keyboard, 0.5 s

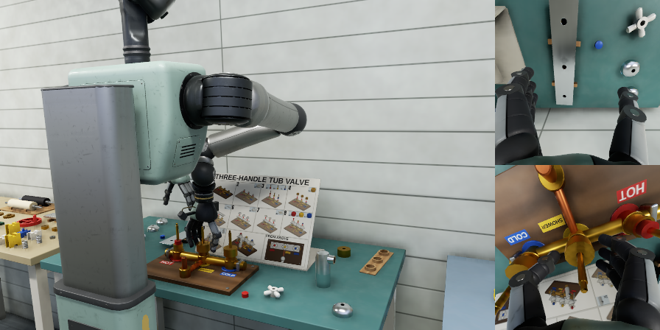R -154 467 1256, -3 100 4, -73 -5 68, 61, tips 0 -38 145, 23 40 146, 0 41 147, -23 38 146. L -285 411 1571, 0 100 1, -85 0 53, 126, tips 0 76 145, 23 -73 146, 0 -74 147, -23 -75 147. Base. Camera 545, -1 17 99, 100 4 0

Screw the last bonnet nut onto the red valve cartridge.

R> a1 r39 x3 index 0 -12 3 middle 0 -4 0 ring 0 -1 0 L> s1
